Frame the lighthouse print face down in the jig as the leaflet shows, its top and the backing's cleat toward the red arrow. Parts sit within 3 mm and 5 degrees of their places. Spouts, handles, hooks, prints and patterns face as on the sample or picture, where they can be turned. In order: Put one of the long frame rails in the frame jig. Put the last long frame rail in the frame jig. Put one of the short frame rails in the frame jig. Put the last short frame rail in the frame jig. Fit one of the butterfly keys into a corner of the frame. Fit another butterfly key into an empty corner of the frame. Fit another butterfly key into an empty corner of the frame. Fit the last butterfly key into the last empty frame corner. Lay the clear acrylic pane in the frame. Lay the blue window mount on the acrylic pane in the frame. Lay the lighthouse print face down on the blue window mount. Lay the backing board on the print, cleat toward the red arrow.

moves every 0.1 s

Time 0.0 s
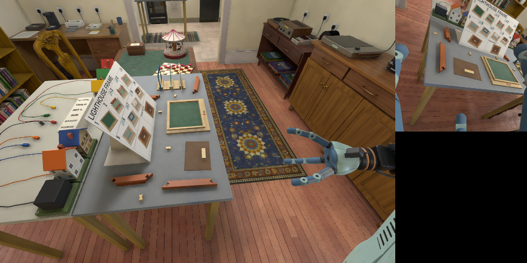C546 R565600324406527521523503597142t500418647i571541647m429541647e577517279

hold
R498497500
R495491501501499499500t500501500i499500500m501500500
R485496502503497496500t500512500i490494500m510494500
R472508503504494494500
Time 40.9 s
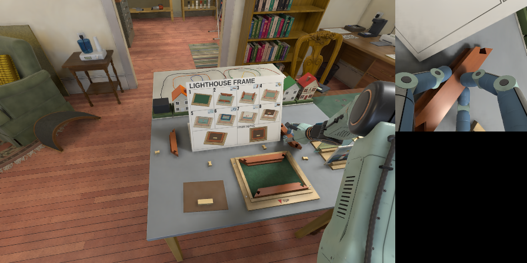C546 R611654398491574567581467548017t500477646i507504641m485513645e582544308

Rm504488496
Rm504487496
R500499500
R500492499500501499500
R500484495501501499500t500513495i497499499m505487496
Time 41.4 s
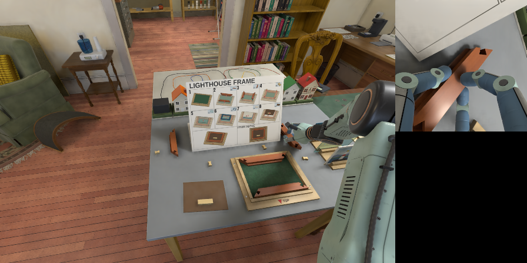C546 R611653398492574567582467547018t500476647i507504642m484512645e581543307

R501479483500502500500
R504476471499503500500t500513494i497499498m506486495
R505474463499504500500i499499499
R505473459499505501500t500514494m507485494
R502473458500505501500
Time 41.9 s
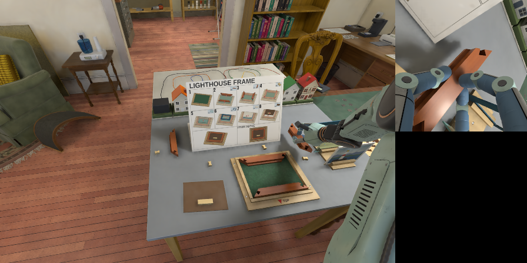C546 R613639382496574567584467542017t500476647i505503640m484512646e578528295

R498473459500504500500
R492471459500503500500
R486471460501502500500
R479472465502501499500t500513494i501500500m506485494
R474472468503500499500
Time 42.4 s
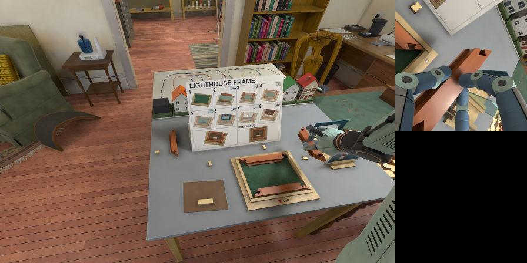C546 R607624361500572569586465537016t500476647i505503640m484511645e566513277

R469475471504498499500
R465480472504497500500i498499499
R465495474501496502500
R469514478498496504500
R481532487496497506500i500501500m505486495
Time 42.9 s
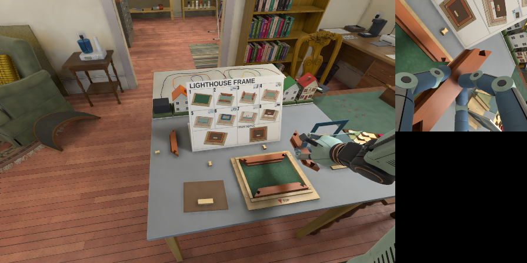C546 R590618347496570572585465539016t500476647i504502640m483511645e555506264

R491544495495498507500
R498547499495499507500
R500543500496500505500t501514494i499499500
R500534500497500504500
R500523500
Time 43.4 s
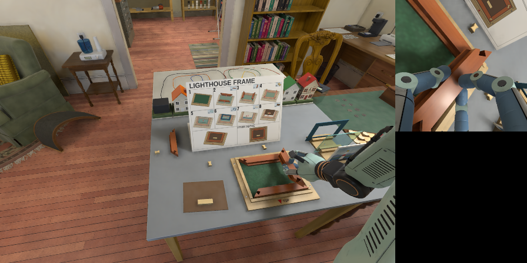C546 R588641345487574566587477543016t500476647i504502640m483510645e568515280

R501512500499500501500i500501500
hold
hold
Ri500499500
R501500500
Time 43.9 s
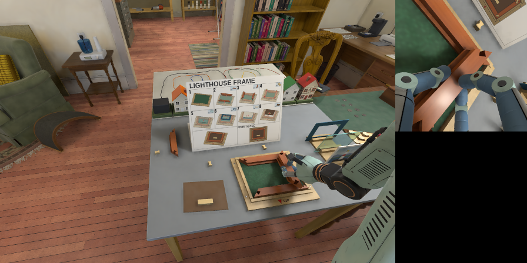C546 R588644345486574565588478543016t500476647i504503640m483510645e570517283

R507501501500499500500
R514502503500497499500
R517502504500497499500
R518502504500497499500
R517502504500497499500
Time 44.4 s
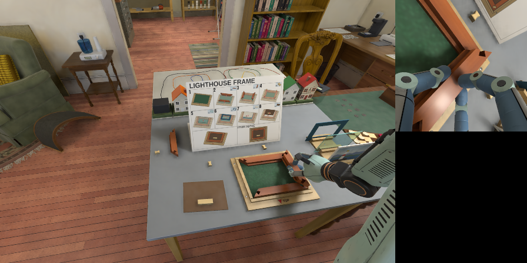C546 R595645347484575565585477547016t500476647i504502640m483510645e574519284

R516503503499497499500
R510506502t501515494m505487496
R502510500
R497510499
R495506499
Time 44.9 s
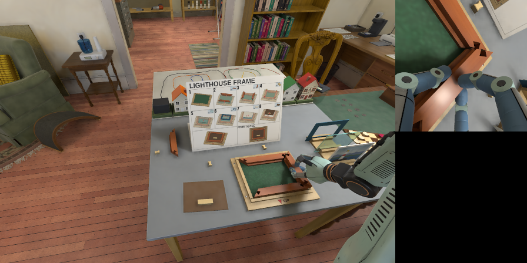C546 R598649348483575564584477549016t500476647i504502640m482511646e579522287

R496505499
R498505500t501515493i500501500m506486495
R499506501500500500500
R499506502
R499508501502500501500
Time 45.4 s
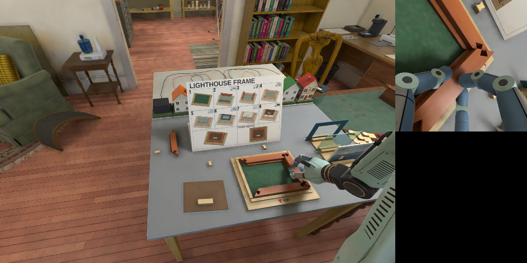C546 R598649348484574565584476549016t500478646i505502639m483512646e579523288

R500510500503500501500
R500509500502500501500t500511495i498500500m512491493
hold
hold
hold
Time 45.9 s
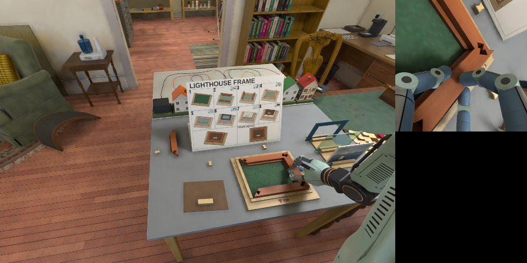C546 R597650347484572568584474548018t500477647i508502639m486514645e581524289

hold
R503501502498500505500
R505496502496500509500
R505493502495500511500
R505492502496500511500
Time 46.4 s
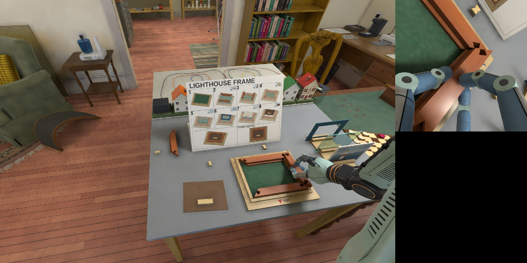C546 R598648348475572564587487548016t500478646i506503640m486514644e582524287

R505492502496500511500t500507497i502501502m505492497
R505493501496500510500i502500502
R502500500498500507500m504491497
R499508500i500501501m505491497
R497512499
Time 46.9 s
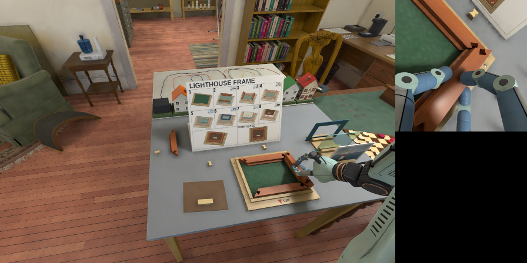C546 R599648348466571561587500549017t500478646i508503642m486514645e586526288

R495510498
R497507499t500510497i498499499m506492497
R499504500t500508497i501500500m503493497
R499503502t500509497i500500499m502492498
Rt500510496i499500499m502491498
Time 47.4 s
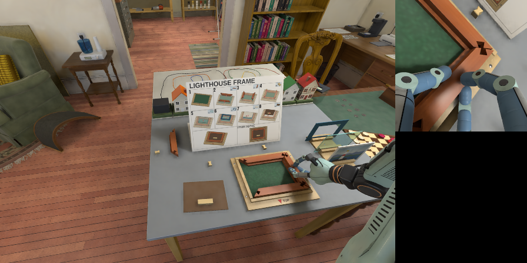C546 R598651348466571561588500548016t500477647i507504641m489513643e587528289

R499504501502499500500t500512495i497499498m503490497
R500506500504499501500t500513494i496498498m504489497
R500506500503500501500t500513495i497498499m503489498
Rt500513495m501489499
hold
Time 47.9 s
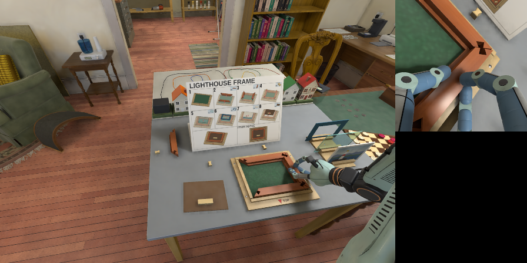C546 R598651348466569564588498548015t500476647i507503641m491513643e588529290

Ri496499498m499488498
Rt500510496i497499499m502495499
R500503500t500504499i499500500m500497500
Rt500499500i501501500m499501500
R500502500t500497500i503502500m497501500
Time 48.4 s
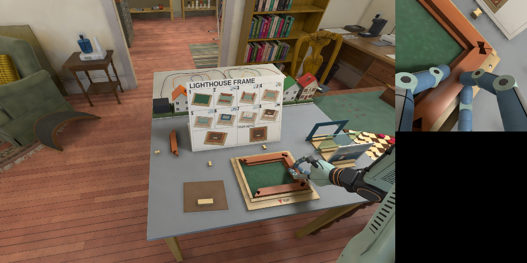C546 R598651347466569564587498548017t500474647i508503641m492514642e588529289

R500499500t500495500i504503501m494503501
R500491500t500494499i514509503m487504503
R498482500i514509504m482502504
R487476500500499498500t500501499i512508504m488500503
R474474502500499496500m494499502
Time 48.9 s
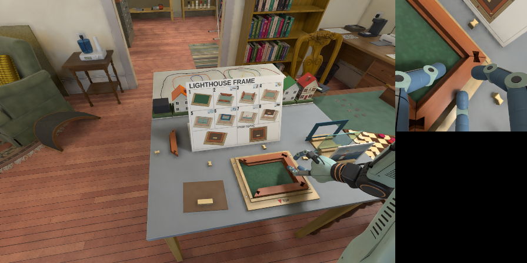C546 R594643347467569564587497549041t500469646i522513645m476516646e583524286

R460481503500500496500i504502502
R450490503501500496500i502501501m500499501
R446495503501499496500
R447497504501499496500i501501500m500499500
R446498504500499496500
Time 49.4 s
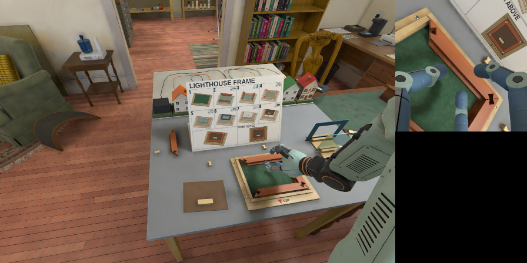C546 R568639349472571564586489549042t500471646i525514647m475515647e564515282

R446498503500499496500
R446498503501499496500
R445498504501499497500
R445499504501499497500
R446499504501499497500
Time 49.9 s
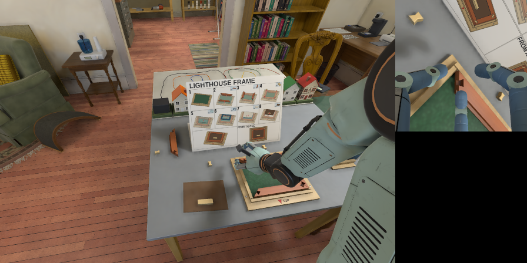C546 R539638351477573565584482551042t500471646i525515647m475514646e549512278

R446499504500499497500
R448498506500499497500
R449498507501499497500
R451499508501500498500
R452499509500500498500
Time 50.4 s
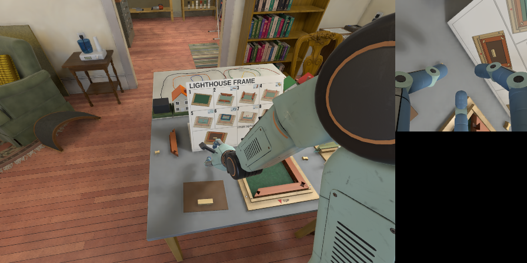C546 R511638354481574565583477551042t500471646i525515647m475514646e538512278

R453499511500499498500
R452498513500499498500
R454499515500500498500
R455498519501500498500
R455498523501500498500
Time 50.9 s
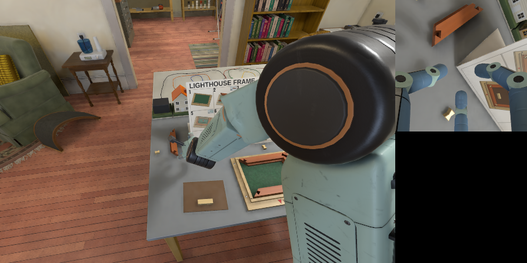C546 R488637361483574565581473552042t500471646i525515647m475514646e526517283

R459498529500499498500
R463498534500499498500
R468498538501500498500
R471500540501500498500
R476508538501499498500
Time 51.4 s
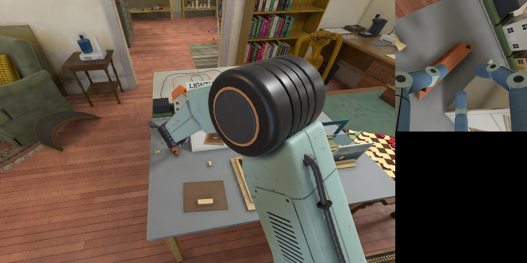C546 R467637382486575565579469553042t500471646i525515647m475514646e516527292

R482515533
R493519521500500499500
R502520509
R504512502
hold
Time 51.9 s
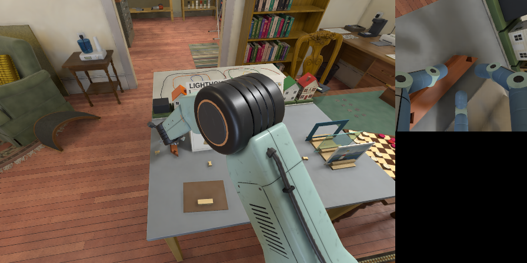C546 R464645389487575565579468553042t500471646i525515647m475514646e511537300

hold
hold
R502510499501500499500
R503519498
R502520499
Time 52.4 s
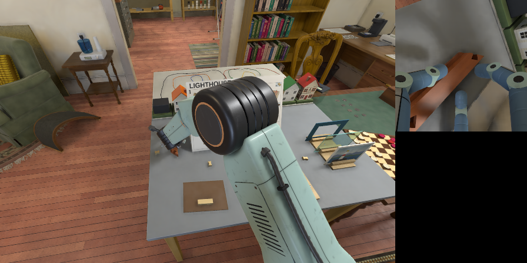C546 R465650389488574566578467553042t500471646i525515647m475514646e510539301

R501513500
R501510500t500503499i495497498m505497498
R501506500501500500500t500502500i498499500m501499500
Rt500503499i495497498m505497498
Rt500499501i501501501m498501501
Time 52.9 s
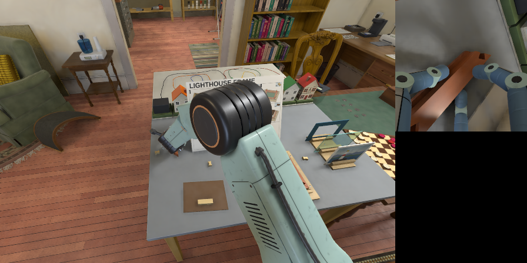C546 R466654389488574566578466552036t500473646i522513646m478513646e509541303

Rt500503499i496498499m504497499
Rt500507498i492495497m508495497
Rt500511496i486492494m514492494
Rt500506498i493496497m508496497
Rt500507498i497498499m505494498
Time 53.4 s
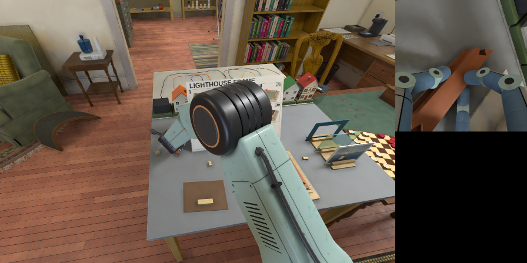C546 R466654389488574566578466552022t500476645i512507641m485512644e509541303

Rt500508498i500500501m502492499
Ri499499500
Rt500509497i498499500m504490497
Ri497498499m506490496
Rt500510496m506489496
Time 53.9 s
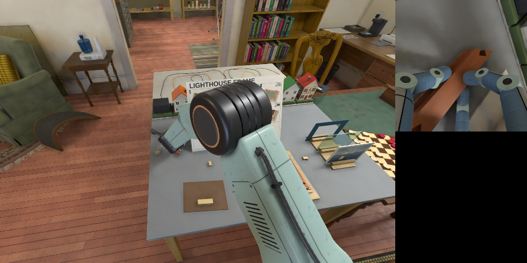C546 R466654389488574566578466552020t500476646i510506642m484512645e509541303

R499496500500499500500i498499499
R498489499501498500500t500511496m506488496
R497480499502495500500i498499500
R495471498502491499500
R493465497503487498500t500512495i499499499m505487495
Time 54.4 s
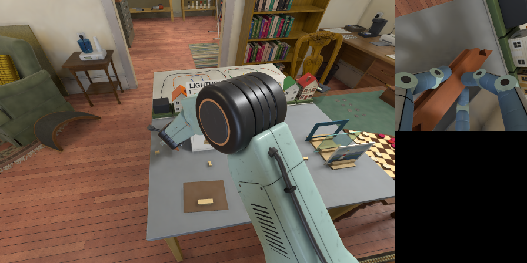C546 R464644388481572567572464559018t500476646i508504641m485512645e511536300

R492462497504484497500i499499499
R493462494504483496500m506486495
R494463490504483495500t500513495i499500500
R498468484503482494500
R503476478501483493500
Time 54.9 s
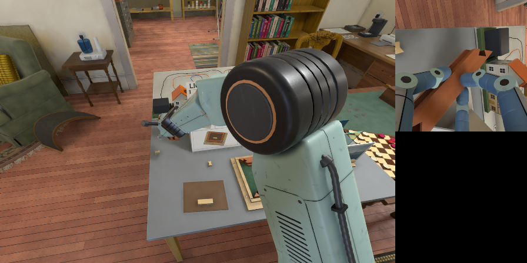C546 R461625382467570563547454576018t500476646i507504641m485511645e519525291

R508485473500483493500
R510493470499483492500t501514494m505486495
R512500470498483491500
R513504471498484491500
R515506473497484491500
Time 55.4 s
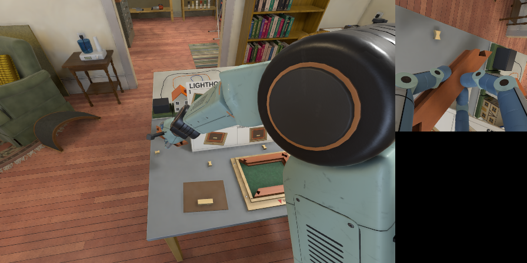C546 R466623366460577550514451586018t500476647i506504641m484511645e527516282

R517507474497484492500
R520508475497484491500t501513494m504485495
R522507478498484491500
R525507480498483491500
R527507482497484492500
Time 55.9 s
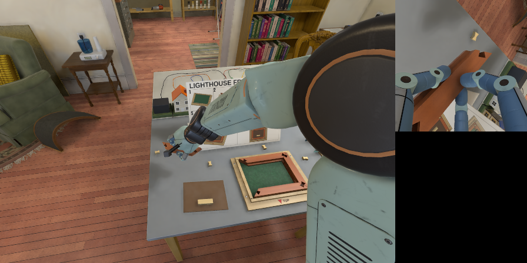C546 R476626355460584536483454587018t500476647i506504640m483510645e532513277

R529506484497484492500
R530505486498483492500
R531506488498483492500
R531506490497484492500
R532505492497483492500t501514494m506487496
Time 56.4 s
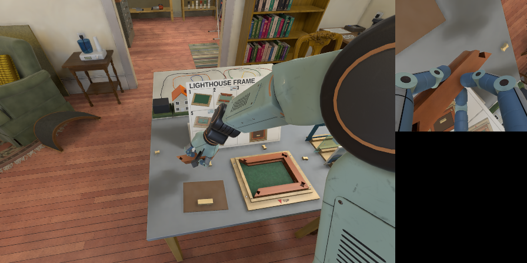C546 R494630346464591519448463577018t500476647i506504640m483510645e537511276

R531504493497483493500
R531504494496483493500
R530504495496484494500t501515493
R530504497496483494500
R529503498496483494500
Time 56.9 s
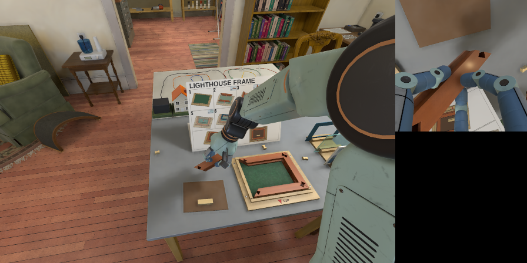C546 R511632343471596502422475558019t500476646i506504640m482511646e541512279

R529504498495482495500t501514494
R528503498495482496500
R527503498495483496500
R527504498495483496500
R525503499494483497500
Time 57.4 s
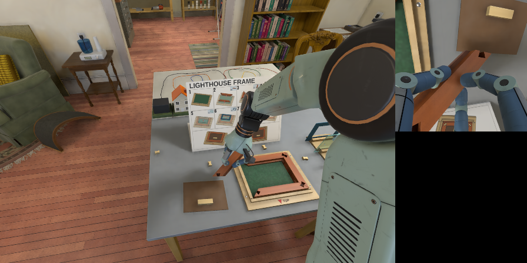C546 R526633342479597485406485531019t500476646i506504640m482511646e543515285

R525503499493483497500
R524504499493483497500
R524504499493484498500
R523504499492484498500
R523504499492483498500
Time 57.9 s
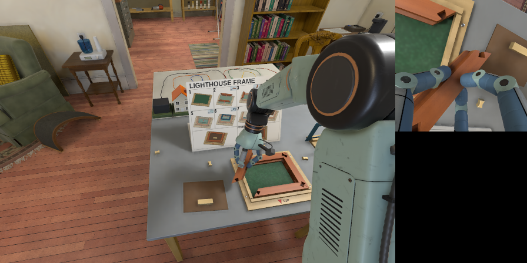C546 R539635341490594467401490502019t500476646i506504640m482511646e545521293

R521504499492484499500
R521504499491484499500
R521505499490485500500
R521506499489485500500
R519507499489485500500
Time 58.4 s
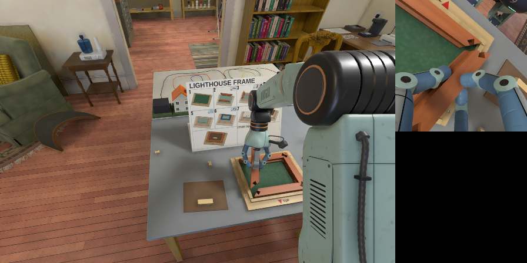C546 R551638340502586449404488475019t500476646i506504640m482511646e547528302

R517508499489485500500
R514510500489486501500
R508512500490488501500
R503512500491489501500
R501510500493491501500
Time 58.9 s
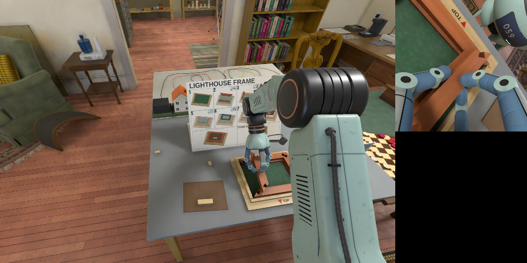C546 R557643339514576436413479456019t500476646i506504640m482511646e547539312

R501506500496495500500
hold
R500501500
R500500500500500500500
hold
R496500500
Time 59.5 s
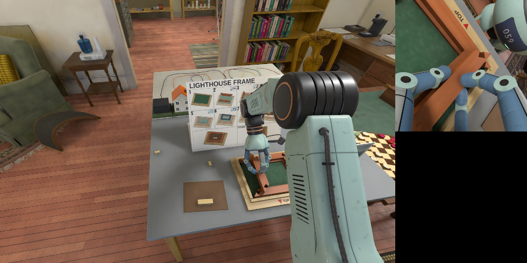C546 R557644339516574435414478454019t500476646i506504640m482511646e546541314

R489500498499499501500
R484500497499498502500
R482500497499497502500
R483501497499498502500
R483501497499498502500
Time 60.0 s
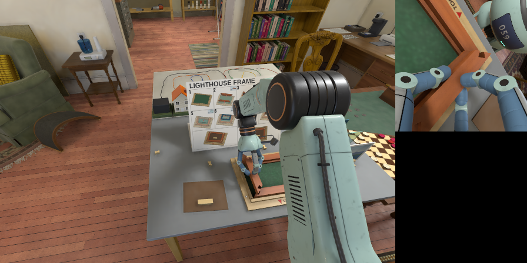C546 R549644338516573434416475452019t500476646i506504640m482511646e542541314

R487503498
R494508499500499501500
R501511501
R505509502
R504506501
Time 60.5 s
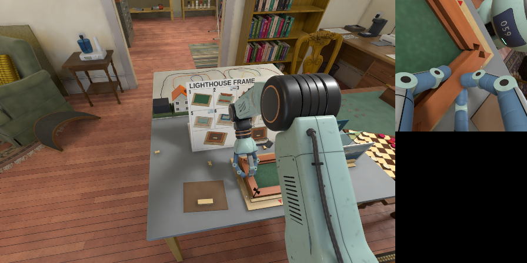C546 R547648338516573434417474450019t500476646i506504640m482511646e541543315

R502505500
R501504499
R501502498
R500503499499500500500
R499504501497500499500
